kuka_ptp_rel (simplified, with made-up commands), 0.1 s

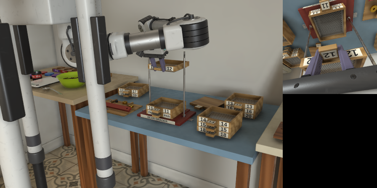R joints 72 97 -84 129 78 -81 63, 692 -54 261, 39 -4 -92, 7 100 -1, 35. Torso joints 671. Base. Camera -428 -625 535, 82 49 -30, 51 -86 -4

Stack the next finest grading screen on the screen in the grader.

PTP_REL {A1 0.20, A2 -1.06, A3 -3.14, A4 1.09, A5 -3.17, A6 1.30, A7 1.37}
GRIP(0.0)
SET_torso({t1 -2.3})
